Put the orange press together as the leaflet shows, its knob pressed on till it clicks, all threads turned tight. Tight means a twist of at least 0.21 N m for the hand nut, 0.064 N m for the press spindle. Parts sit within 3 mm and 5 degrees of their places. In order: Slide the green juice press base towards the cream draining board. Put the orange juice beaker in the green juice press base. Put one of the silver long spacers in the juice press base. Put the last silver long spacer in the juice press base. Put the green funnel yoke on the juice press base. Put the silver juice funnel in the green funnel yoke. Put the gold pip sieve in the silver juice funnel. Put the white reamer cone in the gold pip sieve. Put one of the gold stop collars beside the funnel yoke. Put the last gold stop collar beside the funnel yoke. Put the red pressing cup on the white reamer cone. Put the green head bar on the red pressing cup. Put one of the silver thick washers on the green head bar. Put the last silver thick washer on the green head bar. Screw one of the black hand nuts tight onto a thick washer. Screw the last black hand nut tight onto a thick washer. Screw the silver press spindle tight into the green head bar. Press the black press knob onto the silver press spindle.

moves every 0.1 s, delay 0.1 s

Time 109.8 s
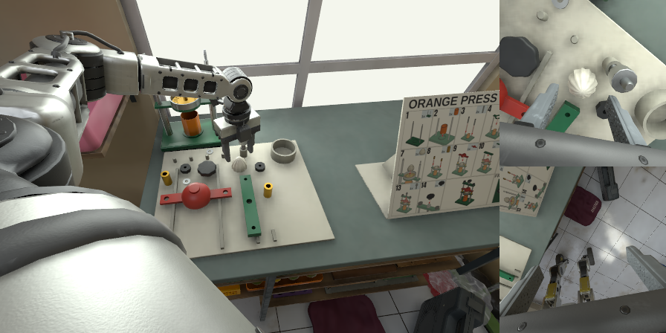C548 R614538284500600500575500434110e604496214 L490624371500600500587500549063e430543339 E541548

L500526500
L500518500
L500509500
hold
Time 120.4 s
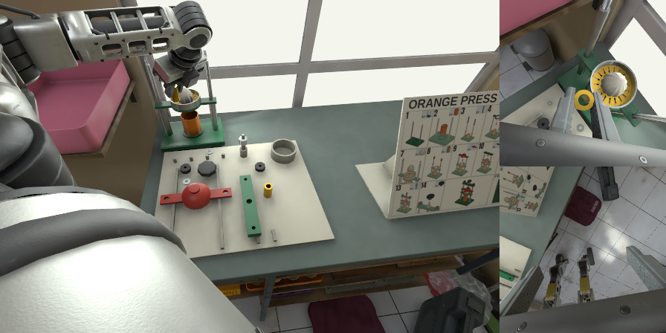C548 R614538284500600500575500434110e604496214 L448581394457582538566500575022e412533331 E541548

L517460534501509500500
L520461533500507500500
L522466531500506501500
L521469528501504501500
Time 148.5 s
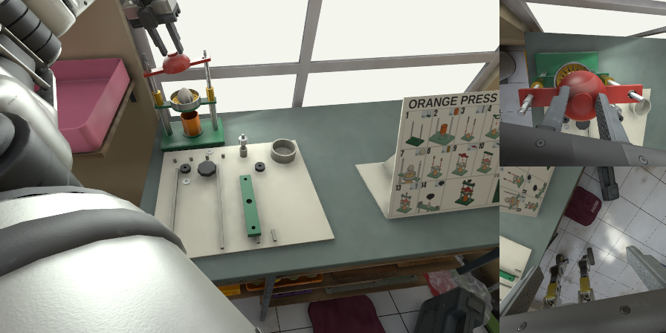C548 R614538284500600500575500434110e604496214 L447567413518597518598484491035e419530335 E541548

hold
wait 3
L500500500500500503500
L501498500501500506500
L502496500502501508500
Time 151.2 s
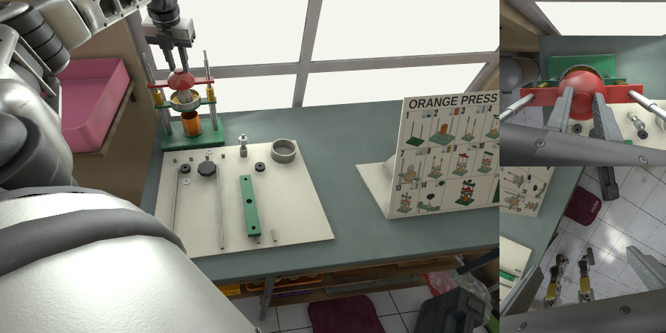C548 R614538284500600500575500434110e604496214 L449580412497598521599505490027e420533335 E541548

L500505499e499499499
L500501499
hold
hold
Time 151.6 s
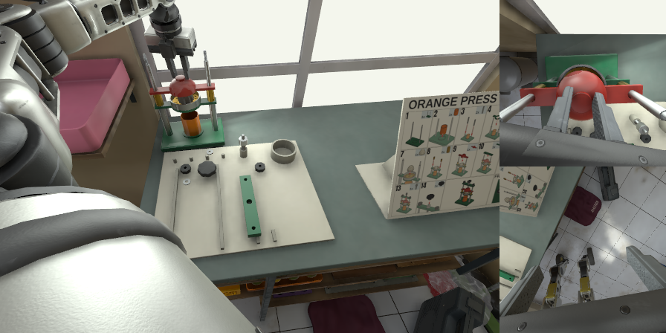C548 R614538284500600500575500434110e604496214 L449583412497598521599505490027e419533335 E541548

L501500500500500500513
hold
L500499500
hold
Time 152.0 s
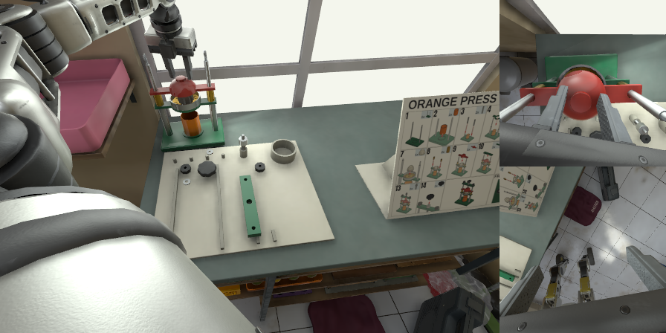C548 R614538284500600500575500434110e604496214 L449583412497598521599505490040e419533335 E541548

L500500498
L499497489
L498494480
L500495477
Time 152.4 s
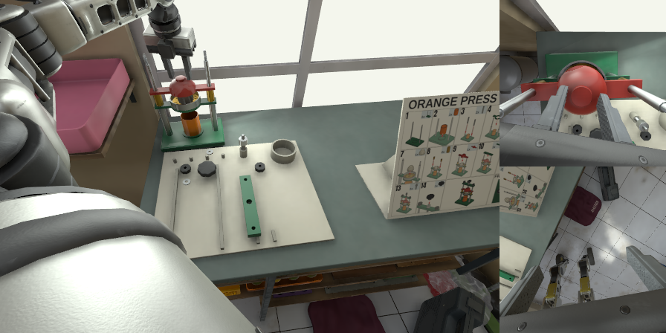C548 R614538284500600500575500434110e604496214 L448582409497598521599505490040e418533334 E541548

L504500476499499500500
L513508471498498500500
L521515465497498499503
L526519461496497499500
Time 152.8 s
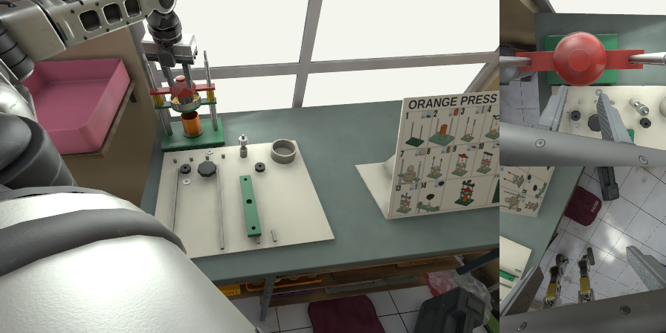C548 R614538284500600500575500434110e604496214 L452583397497598520600505492041e411532329 E541548

L529521459495496499503
L530523459494495498500
L530524459493495498503
L530524459493494498500
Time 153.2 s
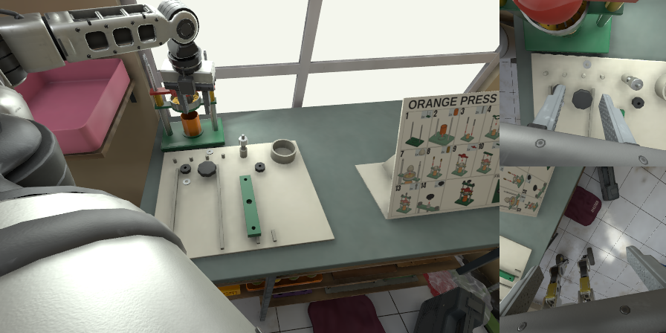C548 R614538284500600500575500434110e604496214 L466594377498599511600502499049e409533328 E541548

L531524459493494498500
L532524459493495498500
L532523460493495499500
L532523460494495499500e518507512
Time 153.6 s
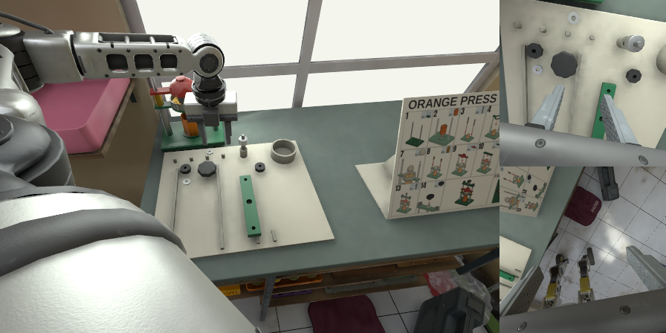C548 R614538284500600500575500434110e604496214 L480605359500600501600500507049e414537332 E541548

L531523461496496499500
L530521463497497499500
L528519465497498499500
L521515474498499499500
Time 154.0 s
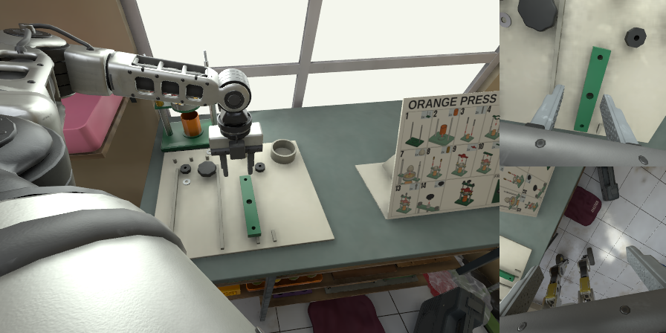C548 R614538284500600500575500434110e604496214 L492613344501600496599500511049e421540336 E541548

L514510483498499499500
L507505491
hold
hold
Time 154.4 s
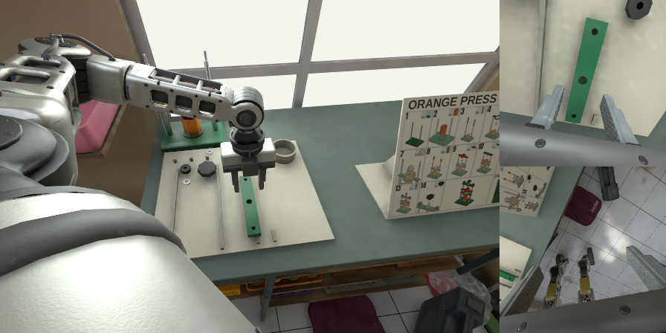C548 R614538284500600500575500434110e604496214 L497617338502600494599499513049e426543338 E541548

hold
L500511500502500501500
L500524499503500501500
L500530499
L500530499501499500500
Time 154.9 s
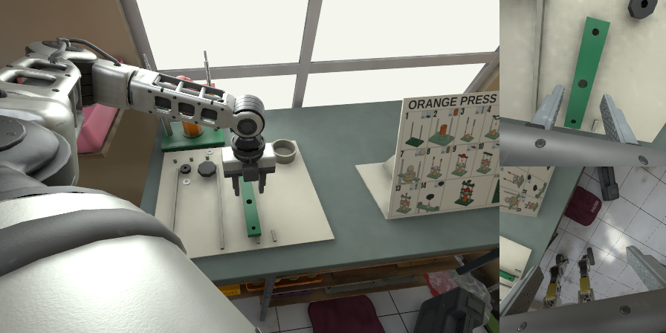C548 R614538284500600500575500434110e604496214 L497622337501600496599500513049e428545338 E541548

L500525499
L500517500
L500509500
hold
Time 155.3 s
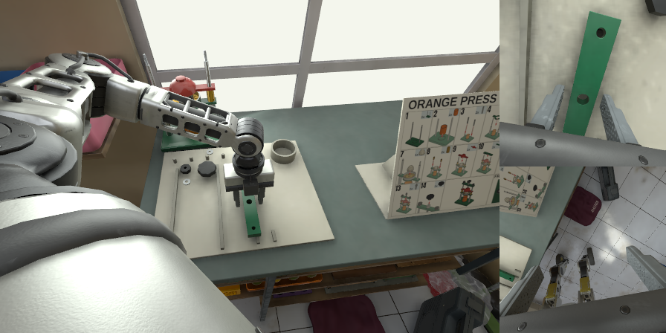C548 R614538284500600500575500434110e604496214 L497633337501600497599500513049e430550338 E541548

hold
L500499500500500500460
L500499500500500500460
L500500500500500500460
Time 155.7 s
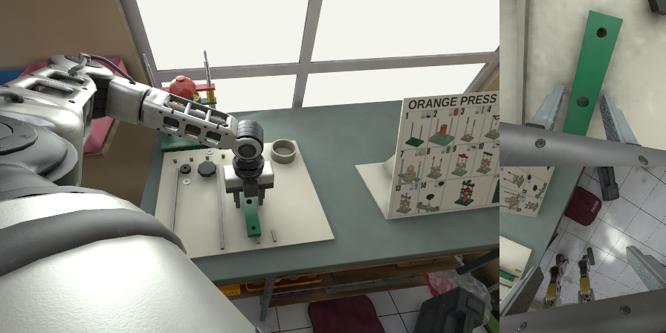C548 R614538284500600500575500434110e604496214 L497633337501600497599500513043e430550338 E541548

L500500500500500500490
L500500500500500500490
L500500500500500500490
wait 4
L500493500
L500485500
L501472500e495487501
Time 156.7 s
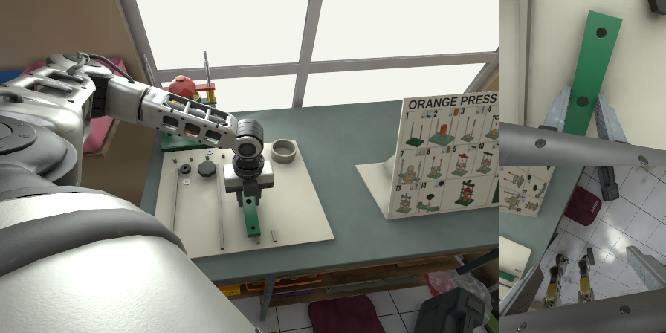C548 R614538284500600500575500434110e604496214 L497632337501600497599500513032e430550338 E541548

L501461500e493483501
L501454500e492483500
L500454500e492485499
L500461503500498500500e494488499
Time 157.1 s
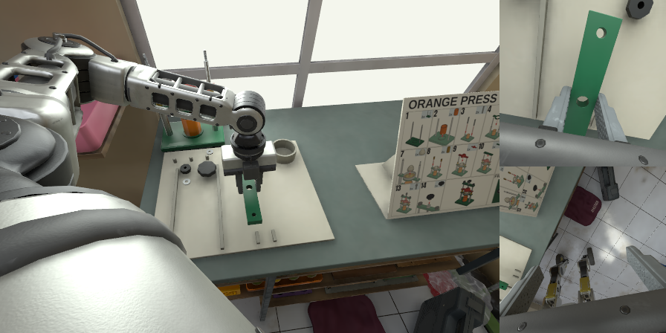C548 R614538284500600500575500434110e604496214 L497613337501600497599500514032e426542338 E541548

L501469508500495500500e497490500
L501468516500490500500
L502462524500486500500
L502458527500483500500
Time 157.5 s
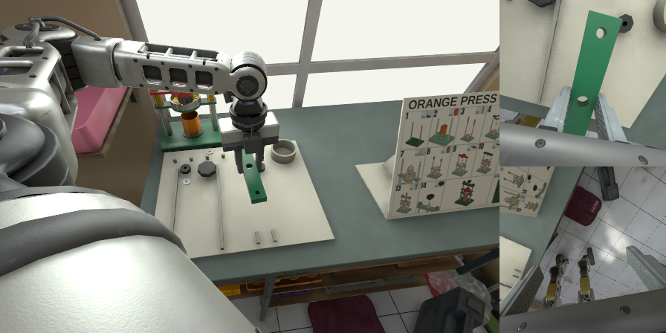C548 R614538284500600500575500434110e604496214 L497598344501600497596500527032e425538338 E541548

L502457528501482501500
L501458529501481501500
L500461530500481500500
L497465530500482500500
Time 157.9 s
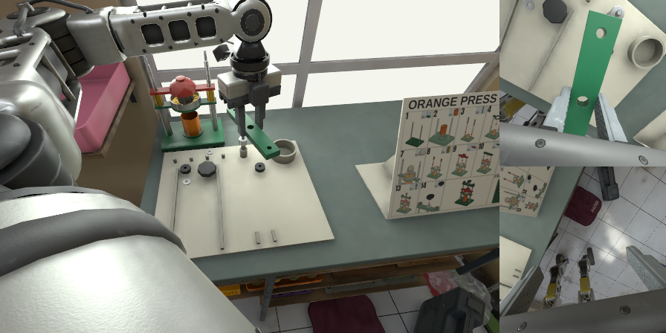C548 R614538284500600500575500434110e604496214 L498582355501600498586500550032e427535339 E541548

L496468529501482500500
L494471529501482501500
L492475530501482501500
L490480530501482500500e506491502
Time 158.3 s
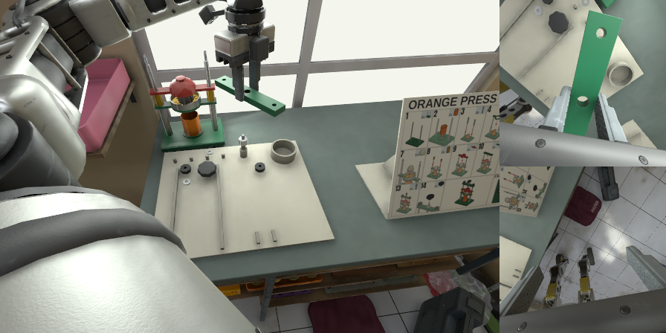C548 R614538284500600500575500434110e604496214 L496569368501600498569501572032e430531341 E541548

L488483530501481500500e504491501
L483485529500481500500
L477488527500482501500
L472490525501482501500
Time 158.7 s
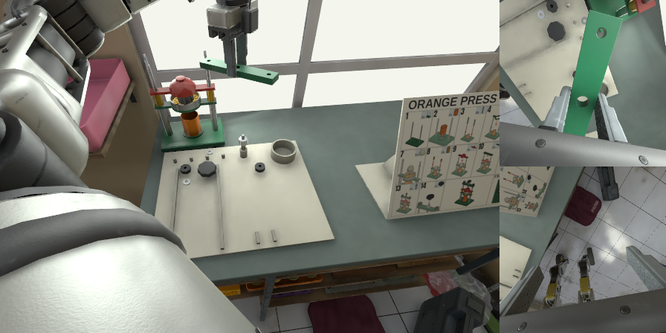C548 R614538284500600500575500434110e604496214 L489563381501600498546501589032e432528341 E541548

L468492523501482500500
L463494521501482500500
L460495520500481501500
L458495520500481501500
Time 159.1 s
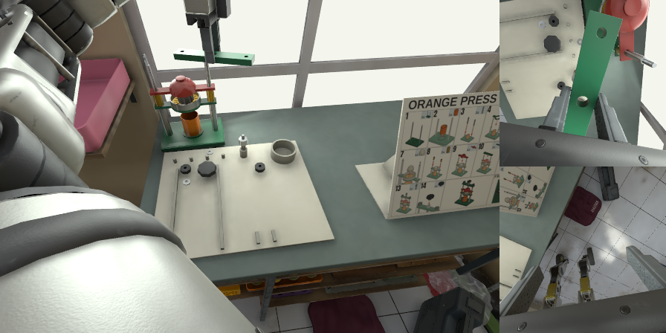C548 R614538284500600500575500434110e604496214 L472560392500600499516501599032e428528339 E541548

L457496519501482500500
L458497516501483500500
L460497514500485501500
L470498510500489501500
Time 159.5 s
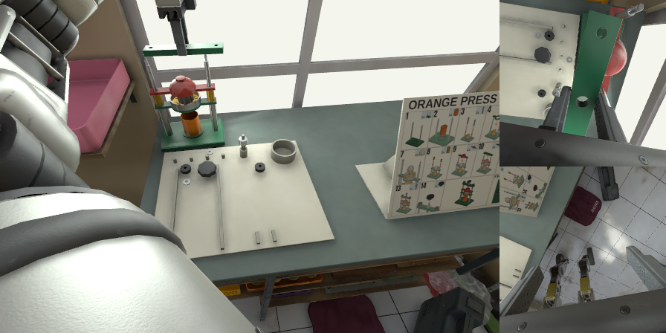C548 R614538284500600500575500434110e604496214 L456560399500600500493500600032e425527338 E541548

L482498506501493500500
L492498503
L498498500500499500500
hold
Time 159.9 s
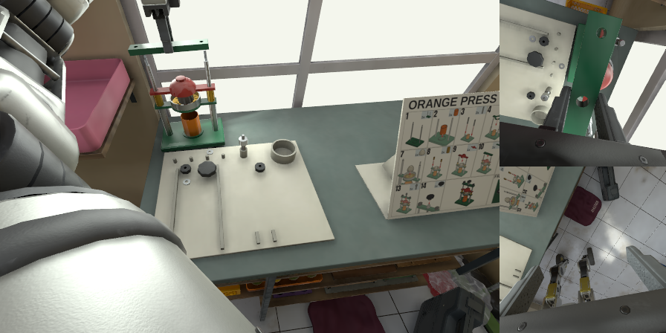C548 R614538284500600500575500434110e604496214 L449560402500600500484500599032e424527337 E541548

hold
L500498500
hold
L500498504
L500499512500501501500
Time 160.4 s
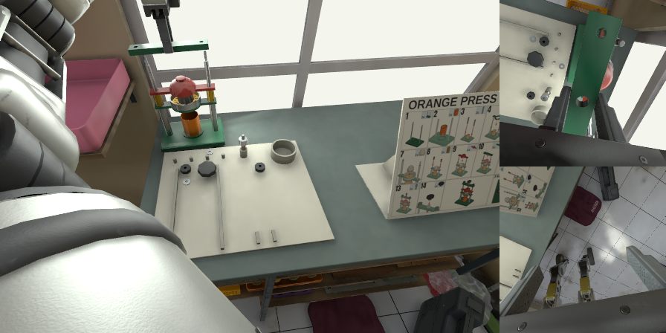C548 R614538284500600500575500434110e604496214 L449560402500600500483500599032e424527338 E541548

L500501518
L500501519
L499502514500500501500
R500500499 L500505505
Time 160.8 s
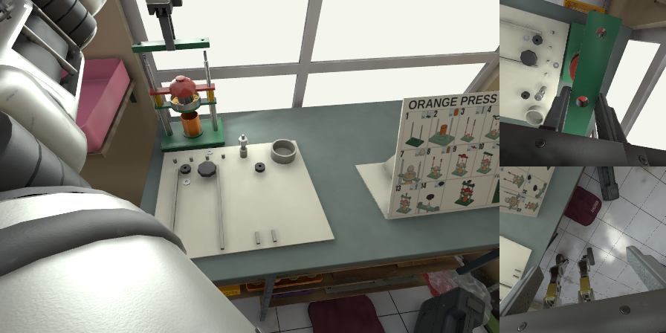C548 R614538284500600500575500434110e604496214 L448561408499600500484500599032e432525341 E541548

L500508500
L499509499
L500509499e495501498
L501510500
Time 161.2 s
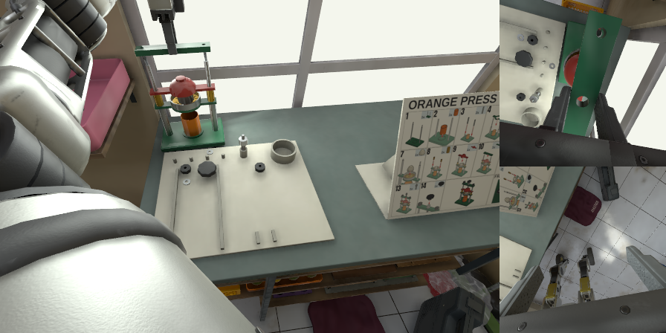C548 R614538284500600500575500434110e604496214 L448565410499600500484500599032e434527342 E541548

L500510500
L500510499
L500507499
hold
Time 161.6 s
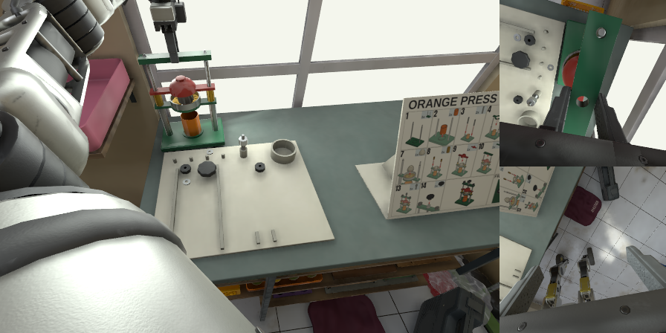C548 R614538284500600500575500434110e604496214 L448570410499600499484500599032e432528341 E541548

hold
hold
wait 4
L501499499500500500514
hold
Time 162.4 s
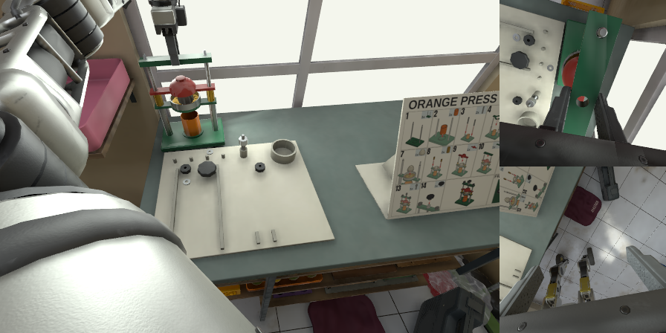C548 R614538284500600500575500434110e604496214 L448571410499600499484500599032e432528341 E541548

hold
L499500500
L500495500
L503485500
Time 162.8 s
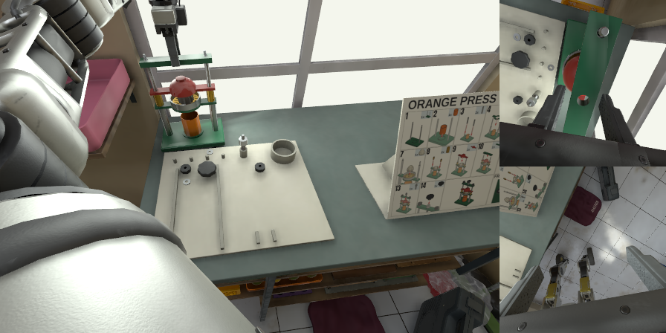C548 R614538284500600500575500434110e604496214 L448571410499600500484500599046e432528341 E541548

L508480494500497500500
L513484485500492500500
L517491475500488500500
L521497466500484500500
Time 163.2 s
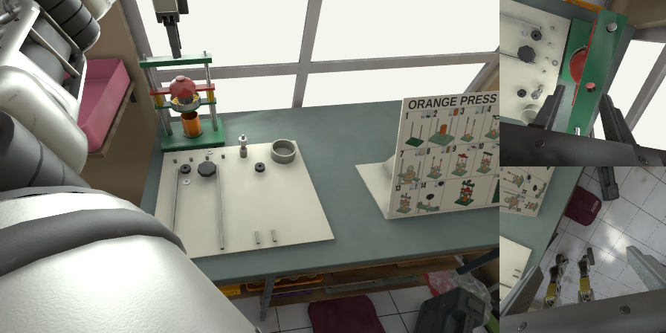C548 R614538284500600500575500434110e604496214 L452564407499600500479500598046e431527341 E541548

L523503462500482499496
L521509461500482499500
L516517463499482499492
L509525464499482499500
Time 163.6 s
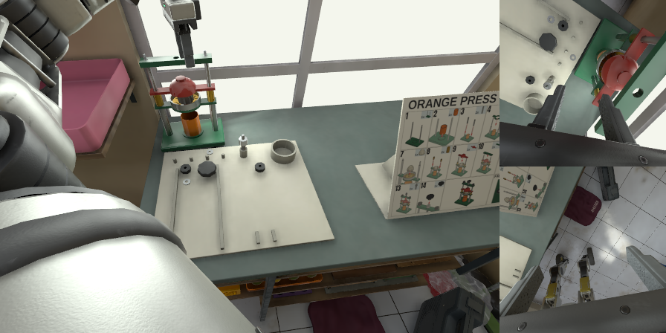C548 R614538284500600500575500434110e604496214 L461565391499600501455499589046e420530336 E541548

L503534470499482500488
L500541480499482500500
L499545490499482499500
L499545498500482499500
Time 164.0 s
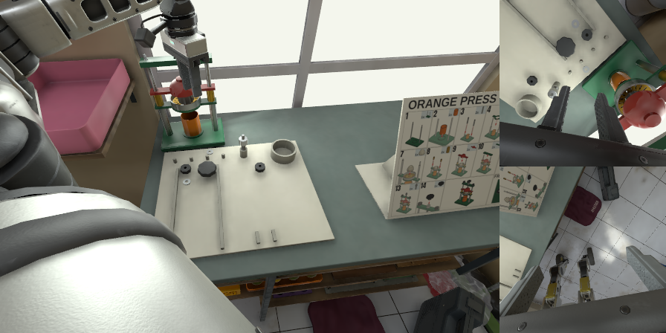C548 R614538284500600500575500434110e604496214 L463578379499600500433499574034e412532330 E541548

L500545504500482500500
L502544508500482500500
L502544511500482499500e510506508
L502544512501482500500e513506509
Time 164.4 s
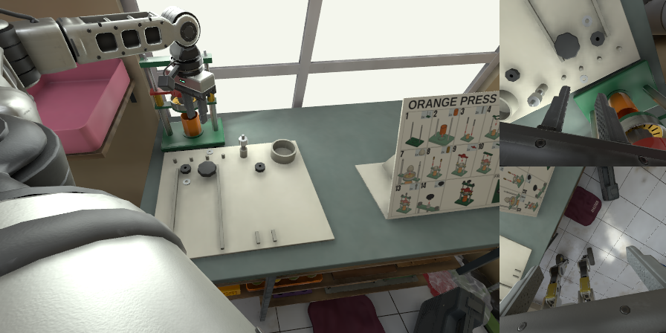C548 R614538284500600500575500434110e604496214 L463598380499600499415500553034e412535330 E541548

L503540513501483500500
L503537511500485500500
L502529509500488500500
L501520507501492500500
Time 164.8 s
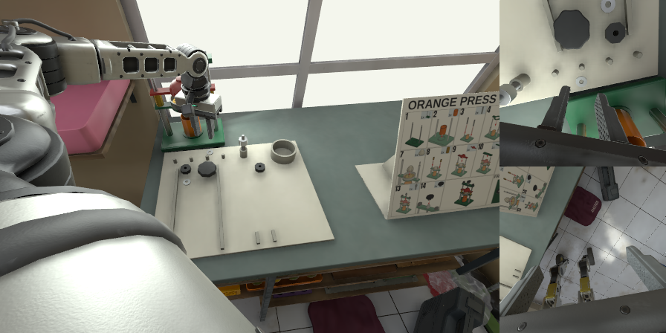C548 R614538284500600500575500434110e604496214 L464617385500600499404500529034e419539334 E541548

L501510504501495500500
L500504502
hold
hold
